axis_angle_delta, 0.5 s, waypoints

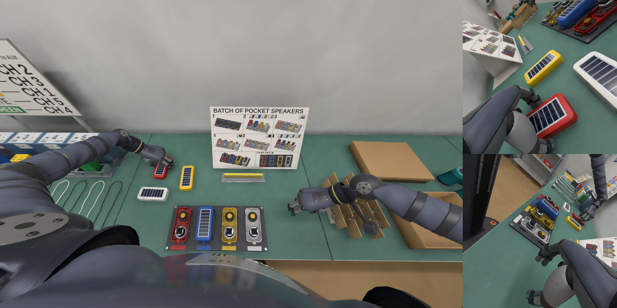R 330 -215 88, 0 0 -100, -19 98 0, 52, tips 15 13 124, 24 80 126, 6 80 126, -10 40 66, -21 39 60. L 445 432 18, 0 0 -100, -16 99 0, 62, tips 15 -8 124, 24 -83 125, 6 -86 125, -10 -40 65, -21 -39 59. Base. Camera 122 14 681, 57 11 -81, 20 -98 0

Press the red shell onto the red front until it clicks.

right position: 0.0 0.0 0.0; gripper: 5.2; thumb: 0.0 0.0 0.0; index: 0.0 0.1 0.0; middle: 0.0 0.0 0.0; ring: 0.0 0.0 0.0; little: 0.1 0.0 -0.1
left position: 0.0 0.0 0.0; gripper: 5.3; thumb: 0.0 -0.5 0.0; index: 0.0 0.4 0.0; middle: 0.0 0.9 0.0; ring: 0.0 0.0 -0.1; little: 0.0 -0.1 -0.1
base: 0.0 0.0 0.0
